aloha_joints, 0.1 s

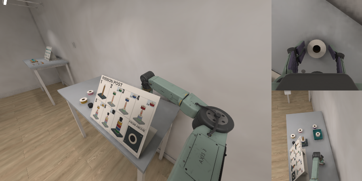R joints 41 100 -83 88 -93 83 -135, 858 43 34, 33 2 -95, 7 -100 0, 74. Torso joints 550. Base. Camera 245 16 484, 85 15 -50, 18 -98 0
[0.717, 1.753, -1.454, 1.540, -1.625, 1.453, -2.364, 0.62, 0.550, 0.000, 0.000, 0.000]

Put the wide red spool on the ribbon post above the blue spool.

[0.721, 1.744, -1.463, 1.551, -1.634, 1.442, -2.357, 0.62, 0.550, 0.000, 0.000, 0.000]
